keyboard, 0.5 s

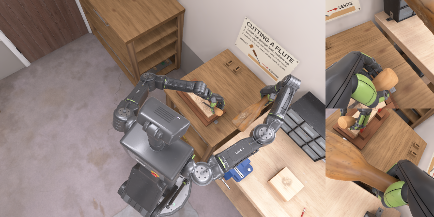R 545 1184 569, 20 92 -33, -57 39 72, 0, tips 14 46 120, 21 45 124, 4 42 121, -12 47 122, -27 47 108. L 298 1299 581, 12 89 -44, -89 -10 -45, 32, tips 14 -21 124, 21 -69 125, 4 -68 125, -12 -64 121, -27 -65 109. Base. Camera 2278, -2 91 42, 100 2 0

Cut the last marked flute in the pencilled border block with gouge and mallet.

L> a1 r1 s2 x15
